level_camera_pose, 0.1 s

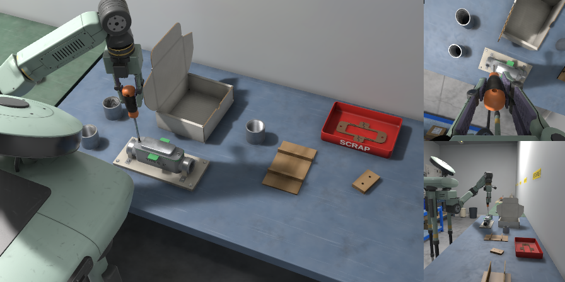R -254 1011 1128, 0 100 0, 100 0 -7, 31. Base. Camera 1249, -3 72 69, 100 5 0
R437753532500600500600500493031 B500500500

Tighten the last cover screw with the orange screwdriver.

R436753532500600500583500445000
